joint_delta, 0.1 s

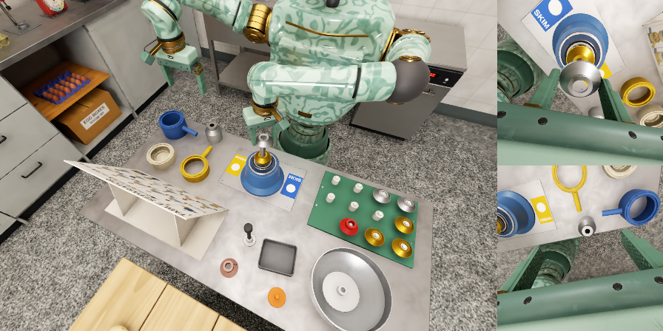R joints 154 60 -127 108 155 -115 79, 440 -332 324, -1 1 -100, 0 -100 -1, 110. L joints 117 1 -99 84 -104 101 -89, 465 -60 223, 0 0 -100, 67 -74 0, 55. Torso joints 261. Base. Camera 901 115 758, -50 -27 -82, -42 90 -4

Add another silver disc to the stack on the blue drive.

L494499497502496494505490
